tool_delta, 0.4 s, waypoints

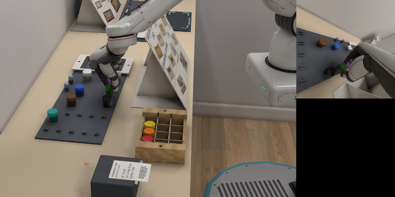R -113 800 1531, 20 96 21, -61 -5 79, 13, tips 22 42 176, 22 92 178, 9 61 98, -14 57 87, -30 56 78. Base. Camera 859, 1 49 87, 100 -2 0

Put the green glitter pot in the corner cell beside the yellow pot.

R490465461497500491487t501512497i501488497m500500495r500501495l500501496 B500500500
